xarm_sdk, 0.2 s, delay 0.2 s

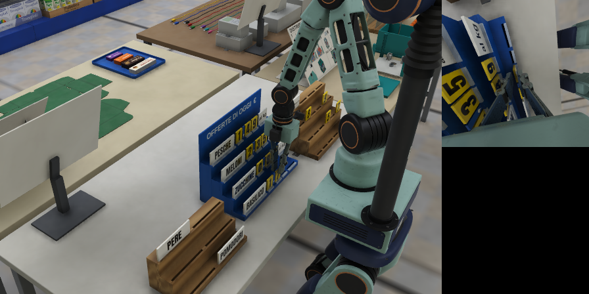R 315 -95 77, 0 -1 -100, -100 1 0, 14. Base. Camera -241 1077 1049, 46 -68 -57, -83 -56 1
arm.set_servo_cartesian([315.4, -94.8, 77.5, -179.9, -0.3, -90.6])
arm.set_gripper_position(86)
base.move(0.0, 0.0, 0.0)

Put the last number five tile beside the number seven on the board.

arm.set_servo_cartesian([309.0, -149.3, 120.3, -179.9, -0.3, -90.6])
base.move(-0.1, 0.0, 0.0)
